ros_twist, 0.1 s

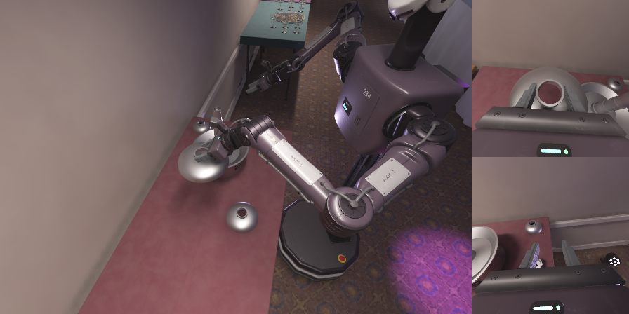R 399 -542 260, 76 -31 -58, -38 -93 0, 46. L 658 18 376, 73 -28 -62, -36 -93 0, 55. Base. Camera 591 591 984, -6 -66 -75, -99 11 -2

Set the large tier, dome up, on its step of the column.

right_twist: {linear: {x: 0.000, y: 0.000, z: 0.000}, angular: {x: 0.00, y: 0.00, z: 0.00}}
right_gripper: {position: 0.046}
left_twist: {linear: {x: -0.052, y: -0.211, z: 0.127}, angular: {x: 0.04, y: 0.00, z: -0.34}}
left_gripper: {position: 0.046}
cmd_vel: {linear: {x: 0.000, y: 0.000}, angular: {z: 0.00}}
